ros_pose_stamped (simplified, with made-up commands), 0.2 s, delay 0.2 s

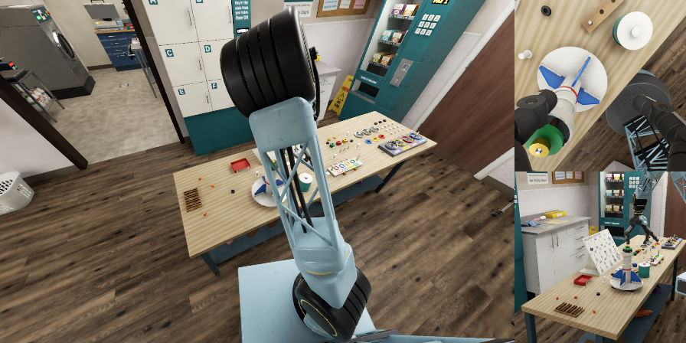R 634 -88 286, 0 0 -100, -65 -76 0, 89, tips 0 -63 176, 30 124 157, 0 49 178, -30 125 157. Base. Camera 18 192 876, 67 -10 -73, -14 -99 0
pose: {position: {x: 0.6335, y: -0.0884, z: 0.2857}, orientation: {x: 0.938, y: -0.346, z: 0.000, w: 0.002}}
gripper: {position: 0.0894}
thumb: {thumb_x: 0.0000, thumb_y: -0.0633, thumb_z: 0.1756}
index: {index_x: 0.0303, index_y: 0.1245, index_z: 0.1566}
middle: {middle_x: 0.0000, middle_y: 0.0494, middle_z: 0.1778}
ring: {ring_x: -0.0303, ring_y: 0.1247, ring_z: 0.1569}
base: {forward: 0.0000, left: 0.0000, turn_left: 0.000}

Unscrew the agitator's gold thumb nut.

pose: {position: {x: 0.6298, y: -0.0303, z: 0.3076}, orientation: {x: 0.776, y: -0.631, z: -0.003, w: 0.001}}
gripper: {position: 0.0580}
thumb: {thumb_x: 0.0000, thumb_y: -0.0487, thumb_z: 0.1757}
index: {index_x: 0.0303, index_y: 0.1245, index_z: 0.1565}
middle: {middle_x: 0.0000, middle_y: 0.0304, middle_z: 0.1779}
ring: {ring_x: -0.0303, ring_y: 0.1245, ring_z: 0.1572}
base: {forward: -0.0001, left: 0.0000, turn_left: 0.000}
